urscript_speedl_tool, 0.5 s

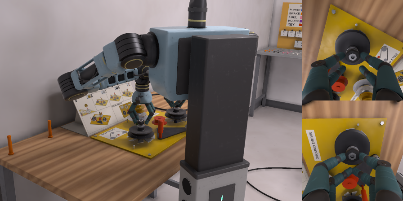R 128 500 1514, 0 100 0, 82 0 -58, 24, tips 18 -20 129, 19 20 131, -19 4 125, -19 -5 125. L -30 499 1303, 0 100 1, -98 0 19, 33, tips 19 24 131, 19 -25 130, -19 -24 131, -19 24 131. Base. Camera 608, 1 30 95, 100 -2 0

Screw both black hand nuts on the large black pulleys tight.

speedl(in_tool([0.015, -0.029, 0.002, 0.00, 0.00, 1.78]), a=5) # right
rq_move(235) # right
set_thumb([0.000, -0.008, 0.008]) # right
set_index([0.000, 0.011, 0.015]) # right
set_middle([0.000, 0.011, 0.012]) # right
set_ring([0.000, -0.011, 0.011]) # right
speedl(in_tool([-0.003, 0.000, 0.001, 0.00, 0.00, 0.03]), a=5) # left
rq_move(228) # left
set_thumb([0.000, -0.033, -0.012]) # left
set_index([0.000, 0.044, -0.015]) # left
set_middle([0.000, 0.044, -0.016]) # left
set_ring([0.000, -0.044, -0.016]) # left
set_base([0.000, 0.000, 0.000])
